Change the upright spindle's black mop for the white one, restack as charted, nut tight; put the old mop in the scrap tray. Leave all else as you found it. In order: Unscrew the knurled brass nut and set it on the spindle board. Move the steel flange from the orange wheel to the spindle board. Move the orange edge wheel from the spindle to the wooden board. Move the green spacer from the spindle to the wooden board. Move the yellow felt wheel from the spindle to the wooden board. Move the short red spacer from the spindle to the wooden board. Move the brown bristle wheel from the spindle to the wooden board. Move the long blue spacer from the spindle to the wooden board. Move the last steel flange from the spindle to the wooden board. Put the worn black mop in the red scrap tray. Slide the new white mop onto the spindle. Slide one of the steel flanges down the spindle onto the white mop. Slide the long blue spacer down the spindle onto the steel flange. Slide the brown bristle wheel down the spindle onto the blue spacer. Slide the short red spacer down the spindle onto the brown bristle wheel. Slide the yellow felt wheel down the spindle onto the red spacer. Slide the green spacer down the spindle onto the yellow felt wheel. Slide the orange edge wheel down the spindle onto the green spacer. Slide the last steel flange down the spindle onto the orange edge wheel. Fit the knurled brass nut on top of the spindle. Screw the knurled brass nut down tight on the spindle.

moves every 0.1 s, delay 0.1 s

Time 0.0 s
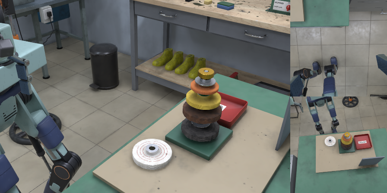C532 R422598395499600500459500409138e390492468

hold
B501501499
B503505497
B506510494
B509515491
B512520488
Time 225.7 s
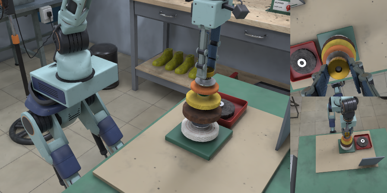C532 R540595440500600499431499427040e464533483

R500500499501555499500e502499504
R500500499501555499500
R500500499500554499500
R500500499500554500500
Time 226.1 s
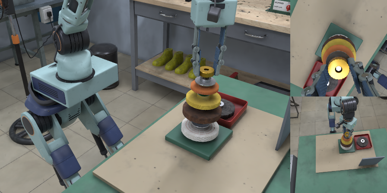C532 R540595440499600500400499501040e465532485

R500500499500555500500
R500500499500554500500
R500500499500554500500
R500500499500555500500
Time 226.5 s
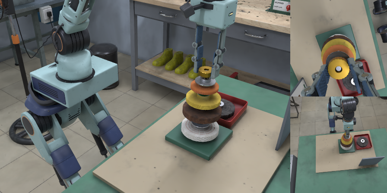C532 R540595440500600500432500574040e467531488

R500500499500555500500e502499503
R500500499500550500500
R500500499500532500500
hold
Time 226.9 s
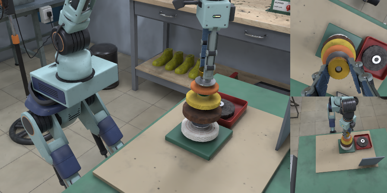C532 R540595440500600500506500600040e468531491

hold
R500500499500500500500
hold
R500500499500500500511
hold
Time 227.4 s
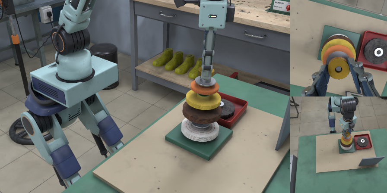C532 R540595440500600500516500599040e469531491

hold
hold
R500500500500496500500
R500500500500477500500
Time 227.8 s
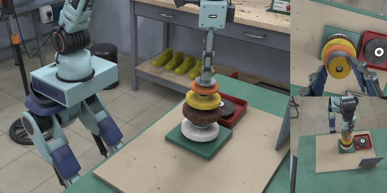C532 R540595439500600500516500599051e469531491

R500500500500456500500
R500500500500447500500
R500500500500446500500
R500500500500445500500
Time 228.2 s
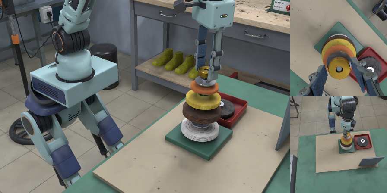C532 R540595439500600500454500589051e468531489

R500500500500445500500
R500500500499446500500e494501492
R500500500499446499500
R500500500500446500500
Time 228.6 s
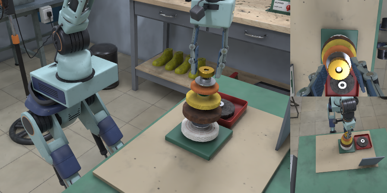C532 R540595439500600500403500526051e466532487

R500500500500446500500
R501500500500446500500
R500500500500446500500
R500500500500445500500
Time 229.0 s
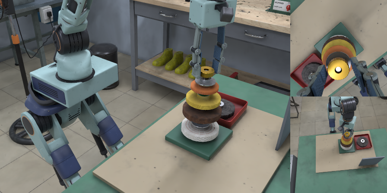C532 R540595439500600500415500448051e464532484

R499500500500446500500e494503490
R499500500499446500500
R500501500500446500500
R501500500500445500500
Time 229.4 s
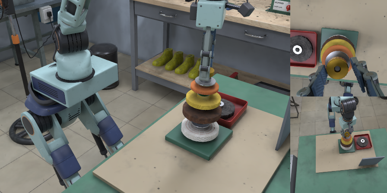C532 R540595439500600500480500402051e462533480

R500500500500445500500
R500500500500446500500
R500500500500446500500e495506489
R500500500500446499500
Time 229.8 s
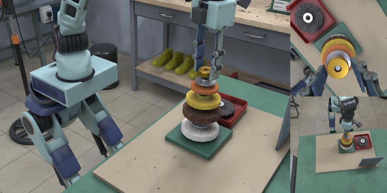C532 R540595439500600500559500419051e461535476

R499500500500446499500
R500500500499445500500
R500500500499446500500
R500501500500446500500e497509488
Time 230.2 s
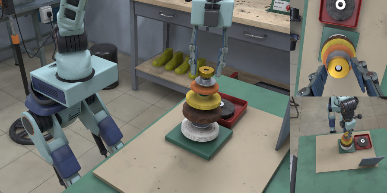C532 R540595439500600500599500488051e459538472

R500500500500445500500
R500500500500446500500
R500500500500450500500
R500500500500468500500
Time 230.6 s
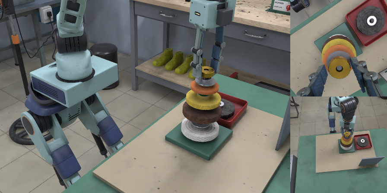C532 R540595440500600500577500564051e458541467

hold
hold
hold
R500500500500500500460
R500500500500500500460
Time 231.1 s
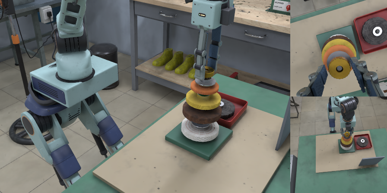C532 R540595439500600500564500577051e458542466

R500500500500500500460
R499500499500500500460
hold
hold
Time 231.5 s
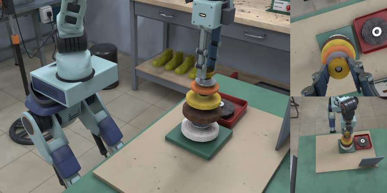C532 R540595440500600500564500577040e458542466

hold
hold
R499500499500523500500e499498502
R499500499500546500500
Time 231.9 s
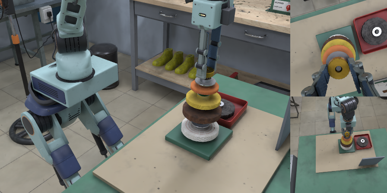C532 R540595440500600500566500575040e458542466

R499500499500555500500
R499500499500556500500
R499500499500556500500
R499500499500556500500e503494509
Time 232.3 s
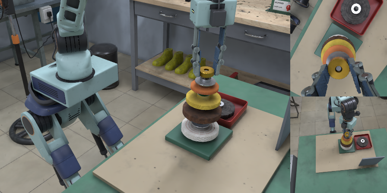C532 R540595440500600500600500503040e459539470

R499500499500555500500
R499500499501555500500
R500500499501556500500
R500500499500556501500
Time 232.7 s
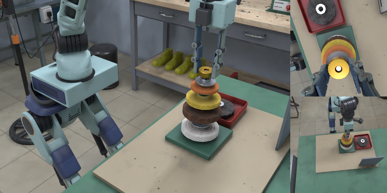C532 R540595440501600500571500429040e460536474

R500500500500555501500
R500500499501555501500e504497506
R500500499501555501500
R500500499501555500500
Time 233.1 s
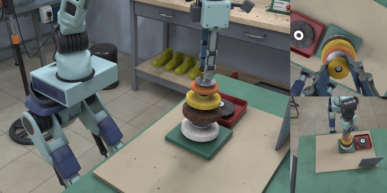C532 R540595440500600499495499400040e461534479

R500500499501554500500
R500500499501554500500
R500500499501555500500
R501500499501555500500e503500504
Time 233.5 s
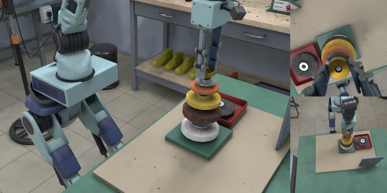C532 R540595440500600499424499435040e464532483

R501500499501555499500
R501500499501555499500
R501500499500555499500
R501500499500554499500
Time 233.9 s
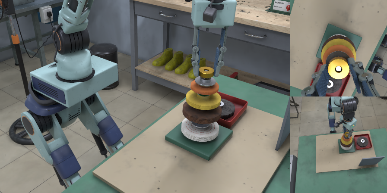C532 R540595440499600500401499512040e465532485

R501500499500554500500
R500500499500554500500
R500500499500555499500
R500500499500555500500
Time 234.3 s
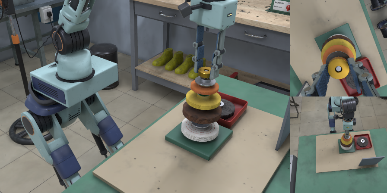C532 R540595440500600500441500580040e467531489

R500500499500555500500e503501503
R500500499500551500500
R500500499500532500500
R500500499500511500500
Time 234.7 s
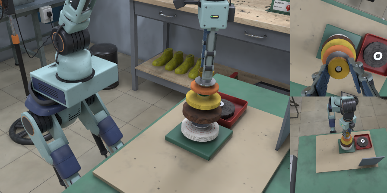C532 R540595440500600500513500599040e468531491

R500500499500502500500
hold
R500500499500500500511
hold
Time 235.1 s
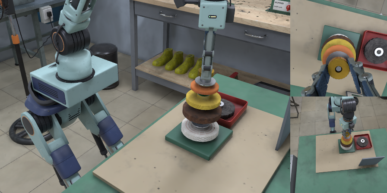C532 R540595440500600500517500598040e469531491

hold
hold
R500500500500496500500
R500500500500477500500
